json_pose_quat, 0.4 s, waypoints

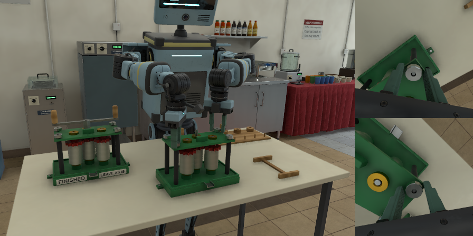R 608 -273 191, 0 0 -100, 79 -61 0, 37. L 520 -51 191, -1 0 -100, 75 66 0, 37. Base. Camera 1469 -644 540, -88 38 -27, 40 92 1
{"right": {"position": [0.608, -0.273, 0.191], "rotation": [0.002, -0.898, -0.439, 0.000], "gripper": 0.037}, "left": {"position": [0.520, -0.051, 0.191], "rotation": [0.004, -0.414, -0.910, 0.000], "gripper": 0.037}, "base": [0.000, 0.000, 0.000]}

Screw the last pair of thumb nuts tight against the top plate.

{"right": {"position": [0.609, -0.272, 0.191], "rotation": [-0.001, -0.639, -0.769, -0.002]}, "left": {"position": [0.520, -0.051, 0.192], "rotation": [0.001, -0.049, -0.999, -0.001]}}
